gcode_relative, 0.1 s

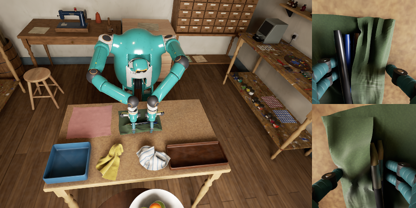R 513 -62 19, -3 1 -100, -100 1 3, 72, tips 0 -45 145, 12 44 146, -12 44 146. L 514 53 17, -2 -2 -100, 100 1 -2, 73, tips 0 46 145, 12 -44 147, -12 -44 147. Base. Camera 1316 -81 1000, -71 14 -69, 13 99 7

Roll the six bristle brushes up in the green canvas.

T1 G91 G1 X-0.7 Y0.3 Z0.2 A0.1 B-0.5 C0.0 S67.7
T2 G91 G1 X-0.8 Y-0.1 Z1.0 A0.0 B-0.2 C0.0 S63.1
